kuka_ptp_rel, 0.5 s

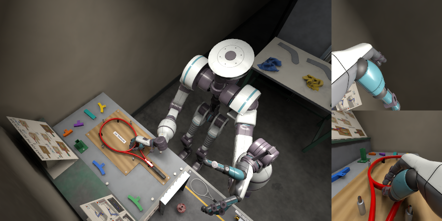R joints 12 11 -23 113 -53 -97 111, 585 -272 44, 57 -27 -77, -6 -96 29, 5, tips 23 50 152, 30 75 154, 5 76 154. L joints 84 29 0 107 39 -90 118, 714 324 904, 69 -71 16, -71 -63 31, 119, tips 21 14 152, 30 -130 154, 6 -130 154. Torso joints 549. Base. Camera 961 321 1596, -44 -35 -83, -68 73 5

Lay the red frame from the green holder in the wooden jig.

R: PTP_REL {A1 0.08, A2 -0.19, A3 -0.11, A4 -0.09, A5 -0.19, A6 -0.07, A7 -0.04}
R: GRIP(0.0)
L: PTP_REL {A1 -0.06, A2 0.03, A3 0.07, A4 0.02, A5 0.05, A6 0.00, A7 -0.02}
